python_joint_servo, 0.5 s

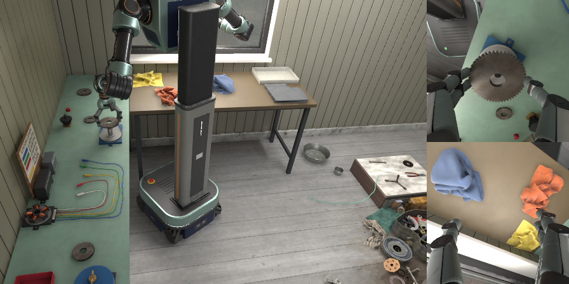R joints -13 52 122 51 -98 -65, 352 -378 271, 0 0 -100, 0 100 0, 126, tips 0 -75 146, 12 74 147, -12 74 147. L joints -45 31 120 22 -72 -80, 182 335 109, 0 0 -100, 11 99 0, 89, tips 0 53 146, 12 -53 146, -12 -53 147. Torso joints 821. Base. Camera -1186 949 1123, 55 -57 -61, -67 -74 8
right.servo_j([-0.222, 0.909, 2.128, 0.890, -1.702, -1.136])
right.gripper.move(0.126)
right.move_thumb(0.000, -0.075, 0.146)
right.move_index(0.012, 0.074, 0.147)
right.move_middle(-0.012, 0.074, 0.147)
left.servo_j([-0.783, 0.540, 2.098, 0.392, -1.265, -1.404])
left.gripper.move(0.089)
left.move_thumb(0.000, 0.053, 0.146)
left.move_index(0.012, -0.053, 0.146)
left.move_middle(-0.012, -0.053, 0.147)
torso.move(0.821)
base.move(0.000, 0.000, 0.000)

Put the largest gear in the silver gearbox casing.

right.servo_j([-0.224, 0.911, 2.128, 0.891, -1.699, -1.136])
left.servo_j([-0.742, 0.468, 2.004, 0.360, -1.229, -1.476])
left.gripper.move(0.074)
left.move_thumb(0.000, 0.038, 0.145)
left.move_index(0.012, -0.042, 0.147)
left.move_middle(-0.012, -0.040, 0.147)
